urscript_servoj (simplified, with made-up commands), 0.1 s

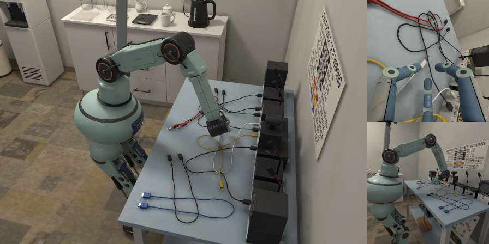R joints 17 51 96 -122 -69 87, 469 52 64, -4 82 -57, 86 32 40, 34, tips 0 -25 146, 22 13 145, -21 12 146. Torso joints 286. Base. Camera 596 -1158 1027, -20 76 -62, 97 25 0
servoj([0.2917, 0.8867, 1.6720, -2.1211, -1.1992, 1.5152])
rq_move(194)
set_thumb([0.000, -0.025, 0.146])
set_index([0.022, 0.013, 0.145])
set_middle([-0.021, 0.012, 0.146])
set_torso([0.286])
set_base([0.000, 0.000, 0.0000])

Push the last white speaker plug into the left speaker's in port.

servoj([0.2394, 0.9090, 1.6621, -2.1034, -1.1795, 1.5114])
rq_move(201)
set_thumb([0.000, -0.021, 0.146])
set_index([0.020, 0.011, 0.146])
set_middle([-0.019, 0.011, 0.146])
set_base([0.000, 0.000, -0.0001])
